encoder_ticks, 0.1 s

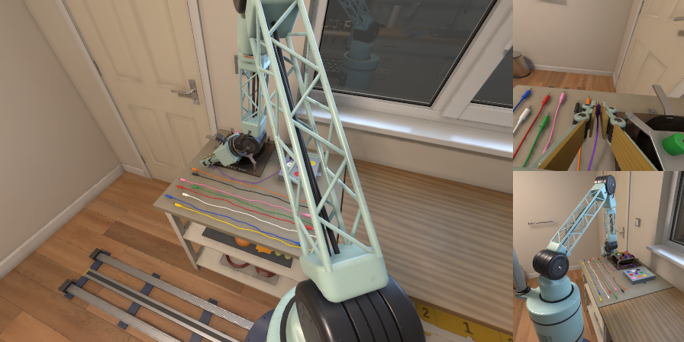R joints 17 50 125 127 48 5, 835 -43 856, 65 42 -63, 54 -84 -1, 10. Torso joints 128. Base. Camera 48 166 1560, 60 -38 -70, -54 -84 0
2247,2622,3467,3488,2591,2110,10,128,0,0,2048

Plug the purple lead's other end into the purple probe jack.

2246,2557,3425,3330,2450,2290,0,128,0,0,2048
